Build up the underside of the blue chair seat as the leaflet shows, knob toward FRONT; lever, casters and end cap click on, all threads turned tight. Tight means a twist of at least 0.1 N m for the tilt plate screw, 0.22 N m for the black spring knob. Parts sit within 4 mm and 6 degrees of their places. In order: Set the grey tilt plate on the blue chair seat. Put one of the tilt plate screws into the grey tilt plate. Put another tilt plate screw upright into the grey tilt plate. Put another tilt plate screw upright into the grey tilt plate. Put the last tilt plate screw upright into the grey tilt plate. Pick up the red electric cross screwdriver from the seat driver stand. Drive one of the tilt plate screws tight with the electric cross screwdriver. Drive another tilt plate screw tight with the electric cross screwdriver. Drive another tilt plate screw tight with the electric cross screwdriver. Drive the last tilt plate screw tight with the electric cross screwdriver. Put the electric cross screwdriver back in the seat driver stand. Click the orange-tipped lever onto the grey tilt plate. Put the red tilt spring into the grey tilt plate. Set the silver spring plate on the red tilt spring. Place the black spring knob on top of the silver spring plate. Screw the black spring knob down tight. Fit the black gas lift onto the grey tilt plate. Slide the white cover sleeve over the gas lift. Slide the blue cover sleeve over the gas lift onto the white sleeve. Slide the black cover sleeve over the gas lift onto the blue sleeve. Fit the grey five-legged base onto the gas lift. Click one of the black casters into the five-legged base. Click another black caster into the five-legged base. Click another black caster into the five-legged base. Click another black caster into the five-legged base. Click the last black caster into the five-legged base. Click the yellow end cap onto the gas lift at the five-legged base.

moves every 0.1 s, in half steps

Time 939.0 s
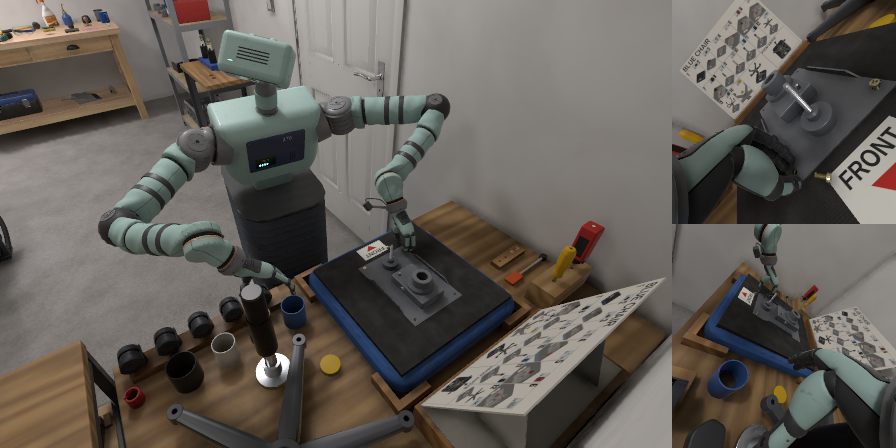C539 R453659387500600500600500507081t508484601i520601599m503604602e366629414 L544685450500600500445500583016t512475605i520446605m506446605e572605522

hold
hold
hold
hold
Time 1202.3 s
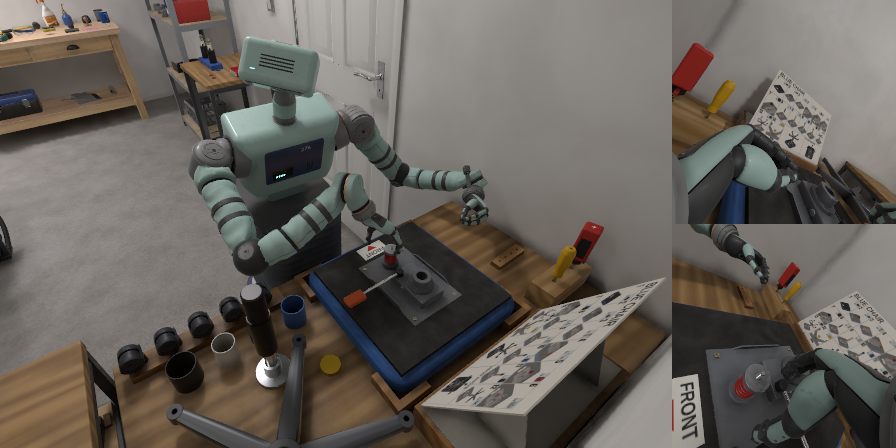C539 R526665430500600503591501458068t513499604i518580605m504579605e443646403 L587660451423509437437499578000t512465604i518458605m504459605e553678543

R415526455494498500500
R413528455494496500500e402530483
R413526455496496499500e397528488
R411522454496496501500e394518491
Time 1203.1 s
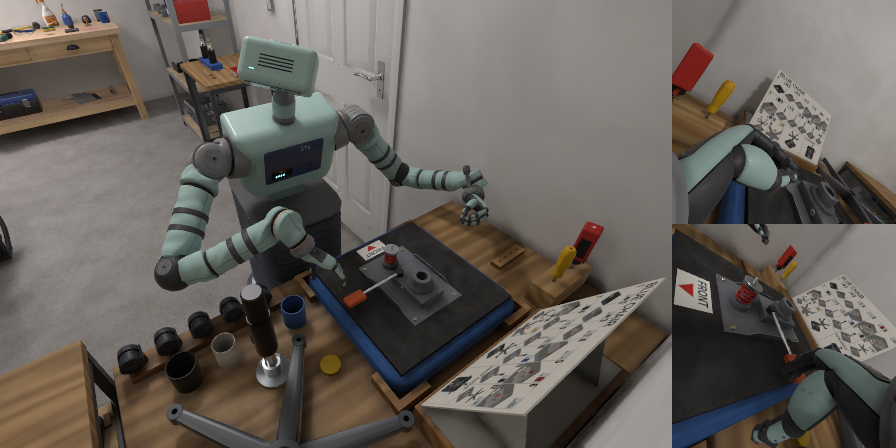C539 R488676409502600497593497463068t513499604i518580605m504579605e396652398 L587660451423509437437499578000t512465604i518458605m504459605e553678543

R407510457498496501500
R409510456
R410512458501496502500e400468535
R408514459502496501500
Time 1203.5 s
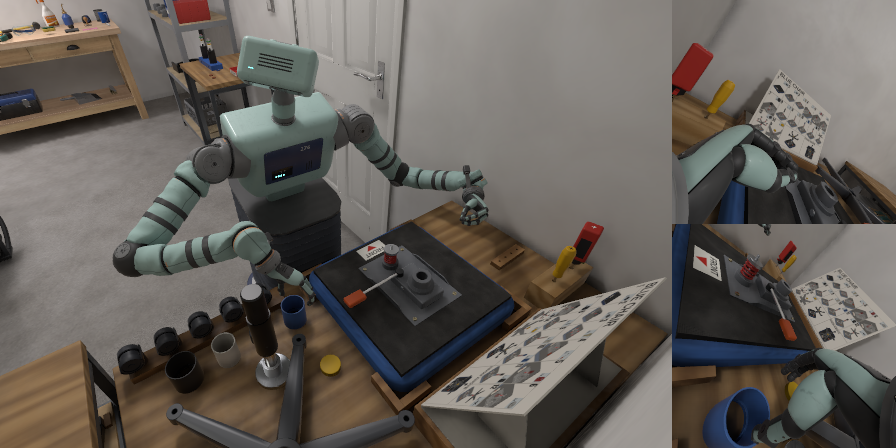C539 R465679397502600496594497467068t513499604i518580605m504579605e371646404 L587660451423509437437500578000t512465604i518458605m504459605e553678543

R410518458502496501500
R412526459503496503500
R419532462503496503500
R440528471502496501500
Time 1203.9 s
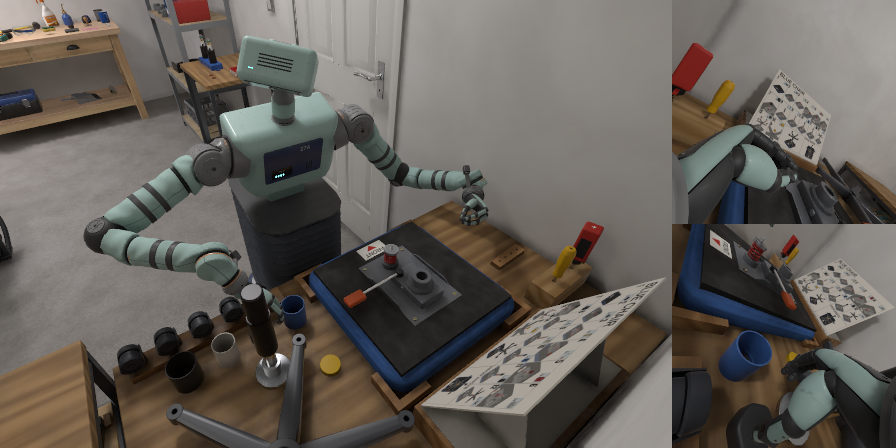C539 R447685388501600499595499470068t513499604i518580605m504579605e355635413 L587660451423509437437500578000t512465604i518458605m504459605e553678543

R462520481
R481508491
hold
R499498502
hold
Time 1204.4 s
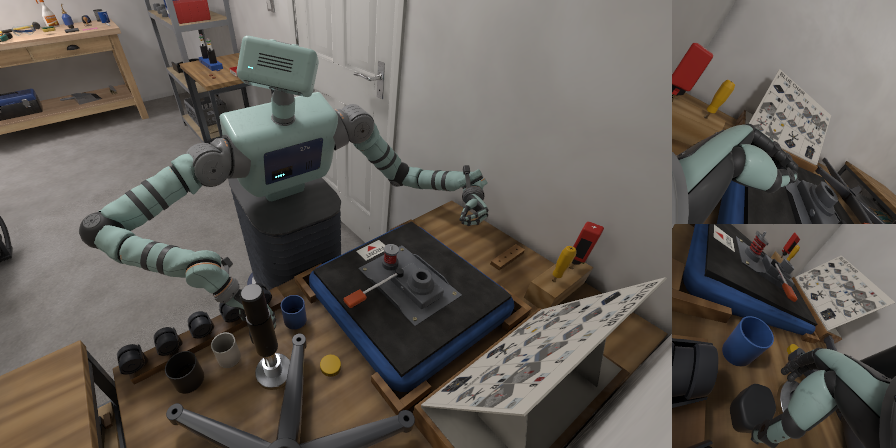C539 R443688386501600499595499470068t513499604i518580605m504579605e352632416 L587660451423509437437499578000t512465604i518458605m504459605e553678543

R501500502
R501516502501500502500
R499534502502502501500
R499538502
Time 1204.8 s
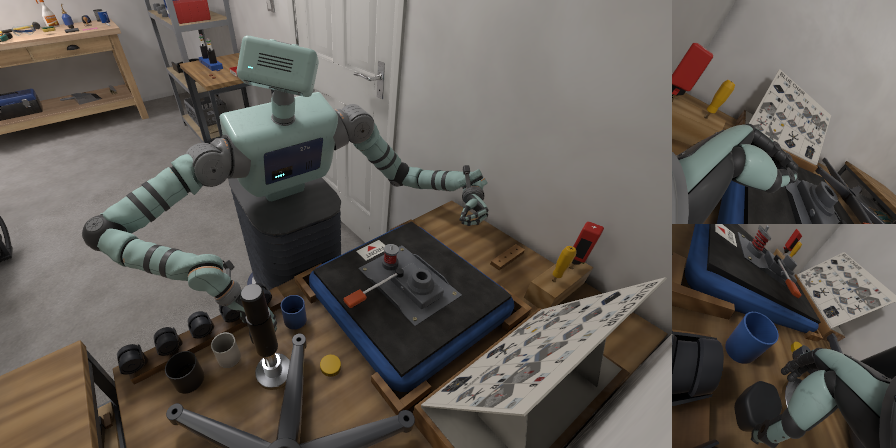C539 R443692386500600500595500470068t513499604i518580605m504579605e352636416 L587660451423509437437499578000t512465604i518458605m504459605e553678543

R499532502500502500500
R498522501
R499516502500502500500
hold
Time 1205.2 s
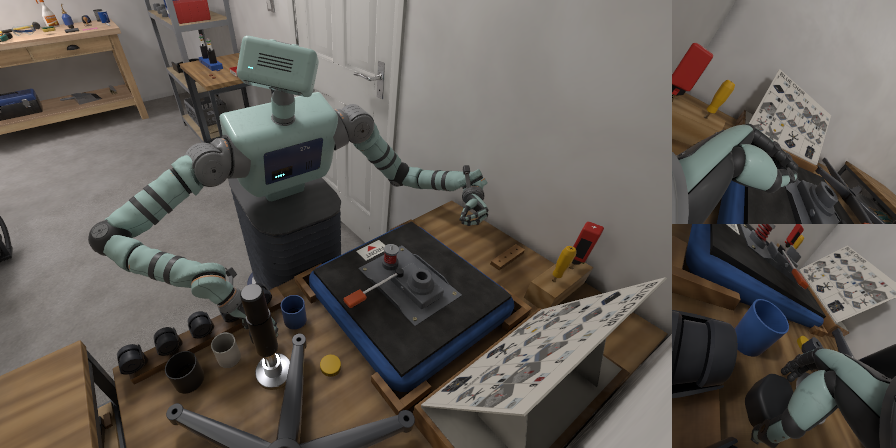C539 R443698386500600500595500469068t513499604i518580605m504579605e353640417 L587660451423509437437500578000t512465604i518458605m504459605e553678543

hold
hold
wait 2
R501498502
hold
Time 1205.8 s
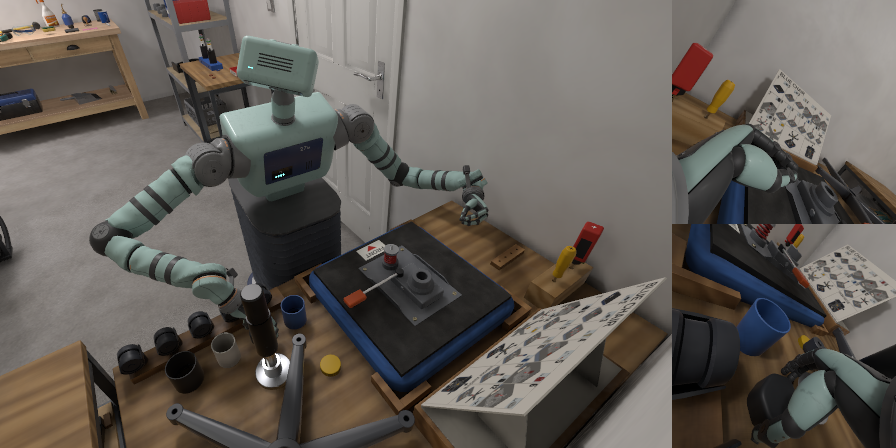C539 R443698387500600500595500468068t513499604i518580605m504579605e353641417 L587660451423509437437500578000t512465604i518458605m504459605e553678543

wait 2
Rt500507500i500495500m500495500
hold
Rt500507500i500495500m500495500
Rt500507500i500495500m500495500
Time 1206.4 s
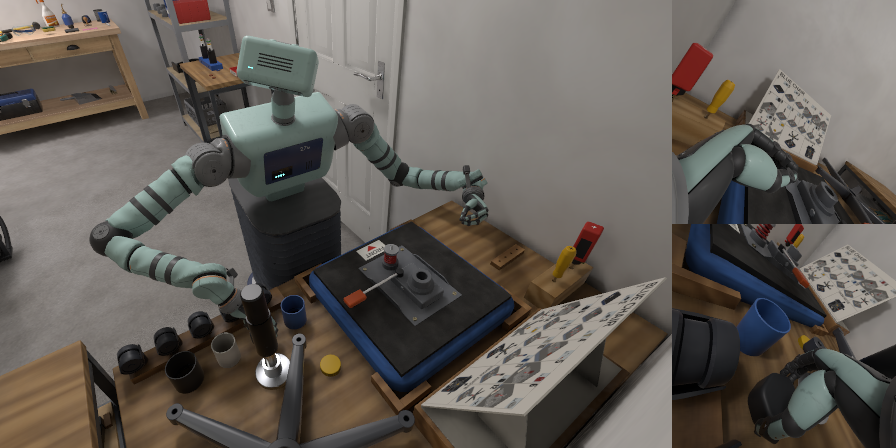C539 R443698387500600500595500468058t513504604i518575605m504575605e353641417 L587660451423509437437499578000t512465604i518458605m504459605e553678543

Rt500506500i500495500m500495500
Rt500505500i500495500m500495500
Ri500498500m500499500
Rt500512500i499494500m500497500
Rt501520498i499489499m500495499
Rt501522497i499487499m500493499
Rt501522496i500486498m500491498
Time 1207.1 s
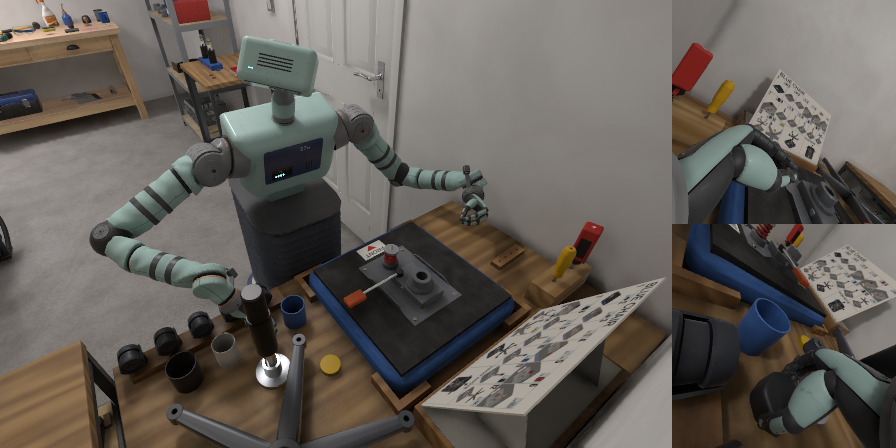C539 R443698387500600500595500468049t513510605i518571605m503572605e353641417 L587660451423509437437499578000t512465604i518458605m504459605e553678543

Rt501521496
hold
Ri499486499
hold
R498494501
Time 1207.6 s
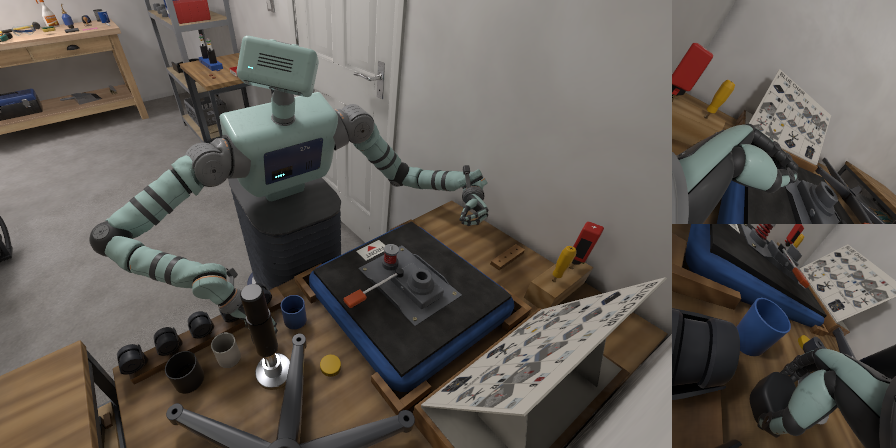C539 R443698387500600500595500468048t513510604i518570605m503571605e353641417 L587660451423509437437499578000t512465604i518458605m504459605e553678543

R498490501e500504500
R498478501
R498466501
R498454501498500501500
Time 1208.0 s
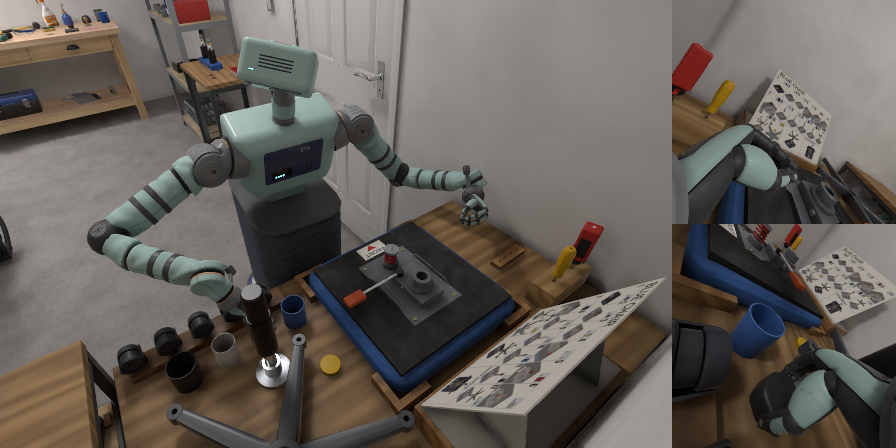C539 R443694386500600500595500468048t513510604i518570605m503571605e353638417 L587660451423509437437499578000t512465604i518458605m504459605e553678543

R499442502
R510432506499498498500
R527426509501490498500
R548428518502484499500
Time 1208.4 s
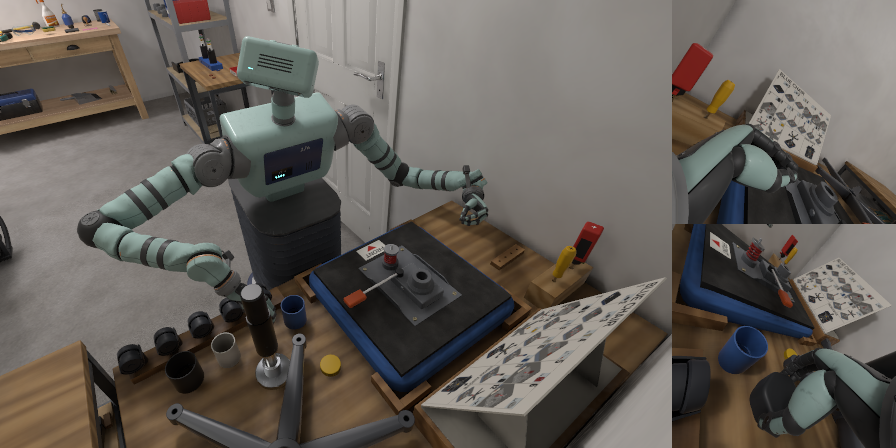C539 R446680387500600500596500471048t513510604i518570605m503571605e353630413 L587660451423509437437500578000t512465604i518458605m504459605e553678543

R567438532501480498500
R578448543501480498500
R581456553501482498500
R583462561499484498500
